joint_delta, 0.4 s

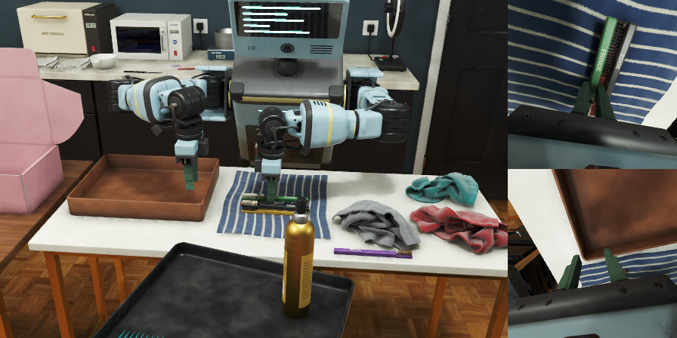R joints 139 41 -89 93 100 -99 -37, 558 -223 906, 1 1 -100, -100 0 -1, 40. L joints 133 9 -90 92 96 -91 -8, 490 -22 836, 0 1 -100, 100 0 0, 12. Torso joints 261. Base. Camera 1674 38 1477, -90 -8 -43, -9 100 1

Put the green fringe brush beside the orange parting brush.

L495501497503495503500497 B500500500
